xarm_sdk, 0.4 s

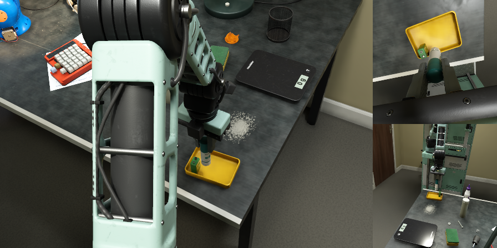R 643 39 141, 0 0 -100, 0 -100 0, 23. Camera 194 -252 885, 50 38 -78, 52 -85 -8
arm.set_servo_cartesian([642.8, 39.1, 141.2, -179.9, 0.2, 0.0])
arm.set_gripper_position(181)

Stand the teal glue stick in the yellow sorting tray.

arm.set_servo_cartesian([643.0, 37.4, 99.5, -179.9, 0.2, 0.0])
arm.set_gripper_position(0)
